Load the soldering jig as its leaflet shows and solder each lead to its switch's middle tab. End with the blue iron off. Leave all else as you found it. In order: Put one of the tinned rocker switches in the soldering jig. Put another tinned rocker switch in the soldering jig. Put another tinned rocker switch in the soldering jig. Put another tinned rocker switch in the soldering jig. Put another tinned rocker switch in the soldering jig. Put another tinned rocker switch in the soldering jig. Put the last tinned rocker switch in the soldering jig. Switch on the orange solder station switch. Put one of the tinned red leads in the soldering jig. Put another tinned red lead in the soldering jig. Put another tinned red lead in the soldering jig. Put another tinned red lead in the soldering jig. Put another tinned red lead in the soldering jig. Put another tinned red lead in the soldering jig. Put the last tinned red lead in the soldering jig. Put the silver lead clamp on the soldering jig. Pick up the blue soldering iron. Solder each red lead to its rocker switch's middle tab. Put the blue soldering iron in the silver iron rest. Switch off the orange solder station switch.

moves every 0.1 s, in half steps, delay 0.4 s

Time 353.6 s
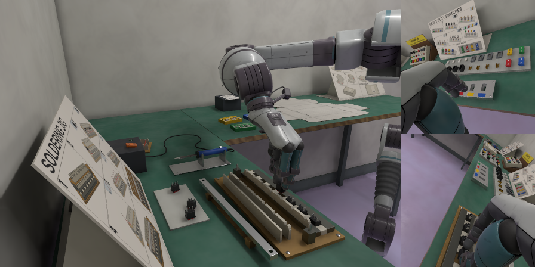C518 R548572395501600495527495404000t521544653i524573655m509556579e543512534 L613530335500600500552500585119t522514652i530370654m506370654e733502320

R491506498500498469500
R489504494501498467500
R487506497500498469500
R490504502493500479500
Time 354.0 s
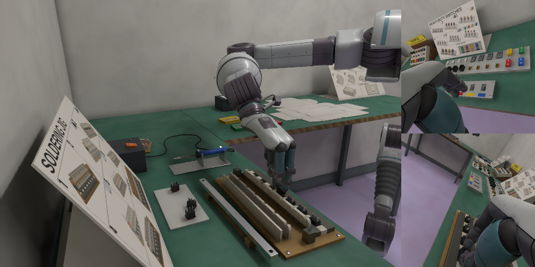C518 R548575396512598483525481405000t521544653i524573655m509556579e545511540 L613530335500600500552500585119t522514652i530370654m506370654e733502320

R493504506488502490500
R500502508487502507500
R506502507490502521500
R511500504498502527500t504516495
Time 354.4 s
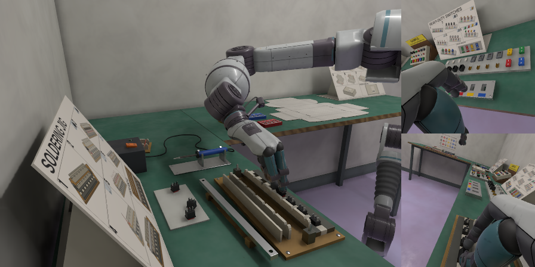C518 R546575396534592483521475406000t521544653i524573655m509556579e544514537 L613531335500600500552500585119t522514652i530370654m506370654e733502320

R510502500506502527500
R509502496510502527500
R509504494513502522500
R507502494512500516500
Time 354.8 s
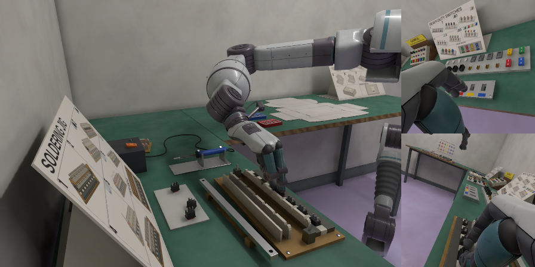C518 R546576397527593475522469408000t521544653i524573655m509556579e545513540 L613530335500600500552500585119t522514652i530370654m506370654e733502320

R503500497508500510500
R502498500504500507500
hold
R500500500
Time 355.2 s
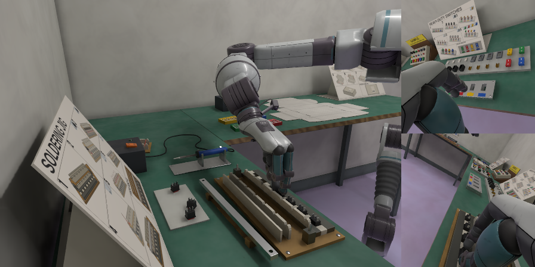C518 R547577396510598483525481405000t522544653i524573655m509556579e545511540 L613531335500600500552500585119t522514652i530370654m506370654e733502320

hold
Rt502512496i502487496
Rt501504499i501496499
Rt500499500i500501500
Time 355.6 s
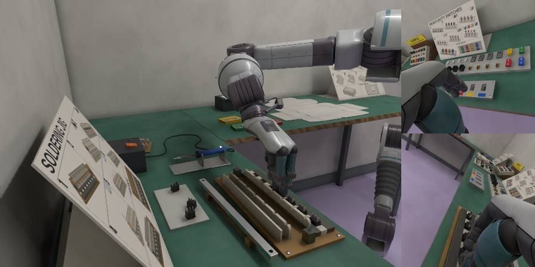C518 R547577396506599485526484405000t522544653i524573655m509556579e545512539 L613530335500600500552500585119t522514652i530370654m506370654e733502320

hold
Rt500499500i500501500
hold
Rt500497500i499503500
Rt500494500i499505500m500499503
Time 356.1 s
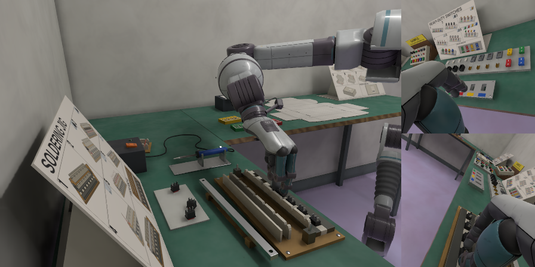C518 R547577396506599485526484405002t522543653i524574655m509556579e545512539 L613531335500600500552500585119t522514652i530370654m506370654e733502320

Rm500497505
Ri500502500m500499509
R500496500t499499500m500500506
R498482500500502500500m500500504
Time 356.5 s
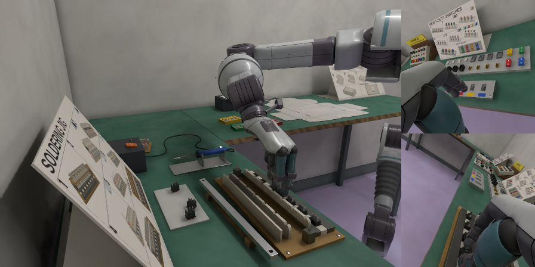C518 R547577396506599485526484405006t522540653i524577655m509556579e545512539 L613531335500600500552500585119t522514652i530370654m506370654e733502320

R490466502500506500500m500500503
R466460511502520500500
R437464520506536499500m500500503
R413476525506550499500m500500503
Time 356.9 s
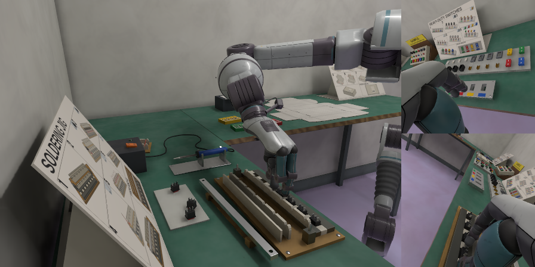C518 R547577396506599485526484405011t522536653i523580655m509554587e545512539 L613531335500600500552500585119t522514652i530370654m506370654e733502320

R400488528506558499500m500501503
R394496529508560498500
R392498529508562498500
R393498527508562500500
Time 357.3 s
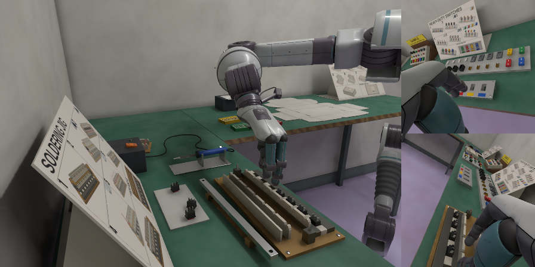C518 R540569398504599486512486402011t521536653i523580655m509554590e546509543 L613530335500600500552500585119t522514652i530370654m506370654e733502320

R393496527508562500500
R393496527508562500500e490502484
R394498529508560500500e491506475
R403498525508556500500e487510470
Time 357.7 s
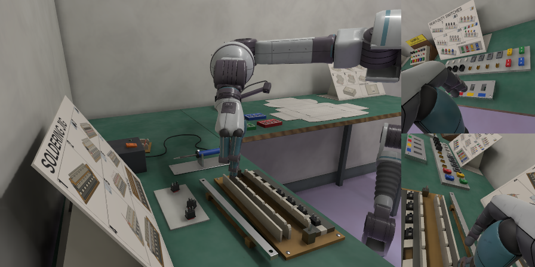C518 R518567405502600490469491405011t521536653i523580655m509554593e548506546 L613530335500600500552500585119t522514652i530370654m506370654e733502320

R419506521508548500500e487512468
R446514514507532503500
R473524506505516503500
R490520502
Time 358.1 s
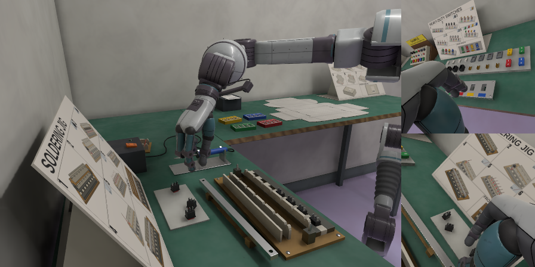C518 R493566412501600496427498432011t521536653i523580655m509554593e546507542 L613530335500600500552500585119t522514652i530370654m506370654e734502320

hold
hold
R502500500
R502502498
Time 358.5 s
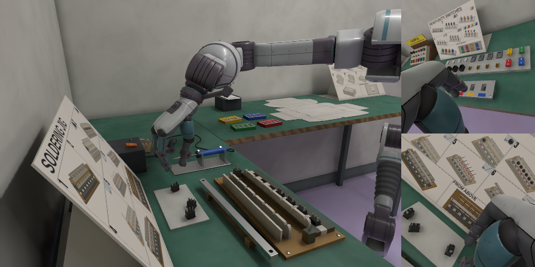C518 R483569415500600500415500448011t521536653i523580655m509554593e544509538 L613531335500600500552500585119t522514652i530370654m506370654e733502320

R501508487
R501514477
R502524473
R503530477
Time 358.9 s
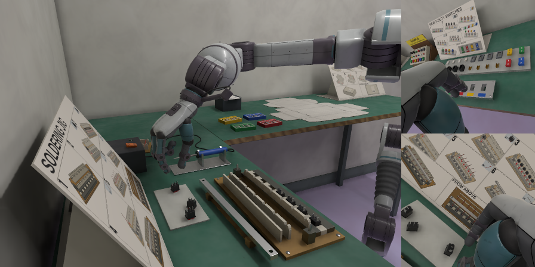C518 R483570415500600500415500448011t521536653i523580655m509554593e544509538 L613530335500600500552500585119t522514652i530370654m506370654e733502320

R501532485
R501526494
R500514500
hold
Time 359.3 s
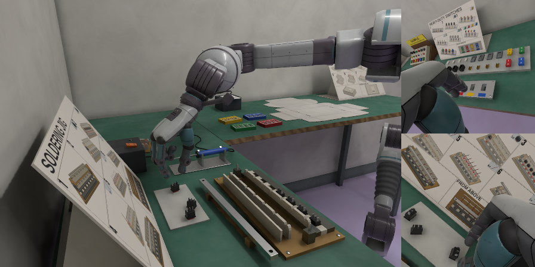C518 R483573411500600500415500448011t521536653i523580655m509554593e543511535 L613531335500600500552500585119t522514652i530370654m506370654e733502320

hold
hold
Rt500502500i500497500
Rt500505500i500494500
